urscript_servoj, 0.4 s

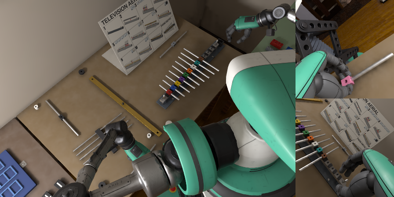R joints 94 76 -90 103 110 -51 -32, 506 -270 987, 5 7 -100, 62 78 8, 24, tips 15 28 124, 24 67 125, 6 66 125, -10 40 66, -21 39 60. L joints 88 100 -120 132 100 -80 -122, 148 315 820, -3 -1 -100, 85 52 -3, 13, tips 15 -32 124, 23 -60 126, 6 -60 125, -10 -40 62, -21 -39 56. Torso joints 268. Base. Camera -100 360 1835, 46 -16 -87, -33 -95 0
servoj([1.6377, 1.3259, -1.5761, 1.7992, 1.9197, -0.8900, -0.5587]) # right
rq_move(192) # right
set_thumb([0.015, 0.028, 0.124]) # right
set_index([0.024, 0.067, 0.125]) # right
set_middle([0.006, 0.066, 0.125]) # right
set_ring([-0.010, 0.040, 0.066]) # right
set_little([-0.021, 0.039, 0.060]) # right
servoj([1.5324, 1.7472, -2.0882, 2.3033, 1.7528, -1.4035, -2.1376]) # left
rq_move(221) # left
set_thumb([0.015, -0.032, 0.124]) # left
set_index([0.023, -0.060, 0.126]) # left
set_middle([0.006, -0.060, 0.125]) # left
set_ring([-0.010, -0.040, 0.062]) # left
set_little([-0.021, -0.039, 0.056]) # left
set_torso([0.268])
set_base([0.000, 0.000, 0.0000])

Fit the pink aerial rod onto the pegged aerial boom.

servoj([1.6372, 1.3239, -1.5763, 1.7964, 1.9204, -0.8901, -0.5597]) # right
rq_move(193) # right
set_thumb([0.015, 0.029, 0.124]) # right
servoj([1.5987, 1.6228, -1.9619, 2.3813, 1.8998, -1.4320, -1.8929]) # left
rq_move(255) # left
set_thumb([0.017, -0.050, 0.118]) # left
set_index([0.022, -0.050, 0.122]) # left
set_middle([0.006, -0.052, 0.122]) # left
set_ring([-0.010, -0.041, 0.058]) # left
set_little([-0.021, -0.039, 0.054]) # left
set_base([0.000, 0.000, 0.0004])
